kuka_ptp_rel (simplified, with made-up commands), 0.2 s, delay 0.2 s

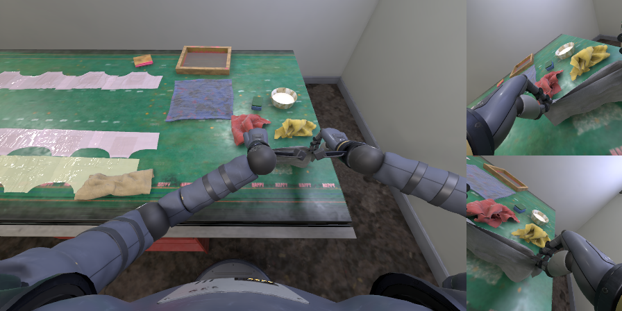R joints 39 69 -66 116 12 -44 77, 534 -293 960, 28 9 -95, 96 -2 28, 0, tips 17 38 124, 24 52 126, 6 51 125, -10 43 56, -22 42 51. L joints 32 -1 -61 95 -18 -83 64, 534 -94 960, 29 -6 -96, -96 -2 -29, 0, tips 13 -41 124, 25 -49 125, 6 -55 124, -10 -43 56, -22 -42 51. Torso joints 800. Base. Head 0 55. Camera 122 0 1500, 57 0 -82, 0 -100 0

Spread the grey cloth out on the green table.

R: PTP_REL {A1 -0.15, A2 -0.68, A3 -0.70, A4 -1.01, A5 -3.83, A6 0.63, A7 2.57}
L: PTP_REL {A1 -0.11, A2 0.30, A3 -0.53, A4 -0.83, A5 -1.64, A6 1.73, A7 1.09}
